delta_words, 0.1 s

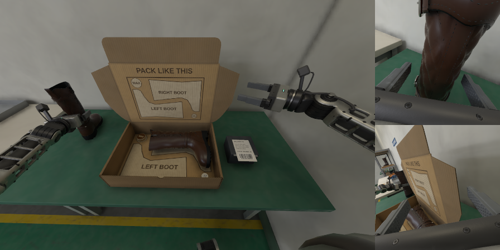R 217 214 424, -82 6 57, 58 0 82, 110. L -554 379 499, -25 26 93, 97 0 26, 97. Base. Head -12 42. Camera 525, 0 67 74, 100 0 0

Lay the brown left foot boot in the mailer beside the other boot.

R right 0 L left 4 down 3 away 14 tipaway 0 B500500500
